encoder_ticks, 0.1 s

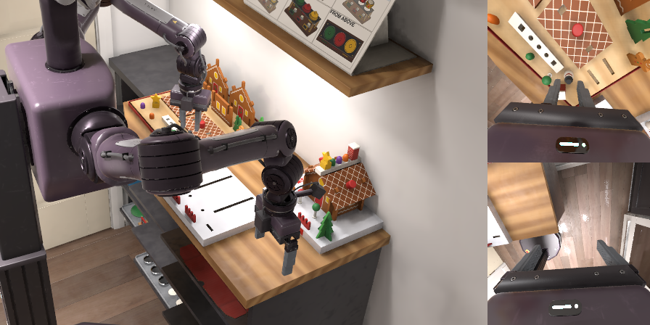R joints -1 121 -4 122 -69 23 126, 363 -400 192, 0 0 -100, 0 -100 0, 110. L joints 113 50 -127 108 -68 7 14, 455 259 86, 0 1 -100, 76 -65 -1, 32. Torso joints 767. Base. Camera -205 -1249 1169, 40 70 -59, 89 -45 6
2037,3420,2004,3440,1268,2309,3481,110,3328,2622,606,3277,1274,2130,2208,32,767,0,0,2048

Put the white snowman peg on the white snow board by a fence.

2036,3420,2004,3440,1269,2309,3481,110,3298,2619,601,3265,1301,2111,2202,32,767,0,0,2048
